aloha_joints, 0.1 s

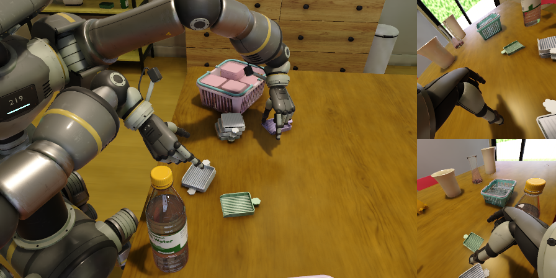R joints 111 4 -85 116 -139 97 -22, 542 183 185, 27 67 -69, 84 -51 -16, 54, tips 13 -6 104, 13 85 105, 5 37 62, -9 34 56, -18 32 50. L joints 141 21 128 83 79 79 57, 567 492 77, -9 -15 -99, -83 56 -1, 53, tips 12 5 105, 12 -84 105, 5 -37 62, -8 -34 55, -18 -33 50. Torso joints 177. Camera 899 -215 626, -49 62 -61, 79 62 0
[2.464, 0.366, 2.236, 1.443, 1.379, 1.375, 0.993, 0.65, 0.012, 0.005, 0.105, 0.012, -0.084, 0.105, 0.005, -0.037, 0.062, -0.008, -0.034, 0.055, -0.018, -0.033, 0.050, 1.937, 0.061, -1.481, 2.030, -2.427, 1.699, -0.391, 0.67, 0.013, -0.006, 0.104, 0.013, 0.085, 0.105, 0.005, 0.037, 0.062, -0.009, 0.034, 0.056, -0.018, 0.032, 0.050, 0.177]

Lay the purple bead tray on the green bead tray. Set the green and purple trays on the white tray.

[2.385, 0.509, 2.230, 1.223, 1.334, 1.470, 1.131, 0.66, 0.013, 0.005, 0.105, 0.012, -0.084, 0.105, 0.005, -0.037, 0.062, -0.008, -0.034, 0.055, -0.018, -0.033, 0.049, 1.954, -0.063, -1.619, 1.850, -2.418, 1.716, -0.342, 0.66, 0.013, -0.006, 0.104, 0.013, 0.085, 0.105, 0.005, 0.036, 0.063, -0.009, 0.034, 0.056, -0.018, 0.032, 0.050, 0.177]
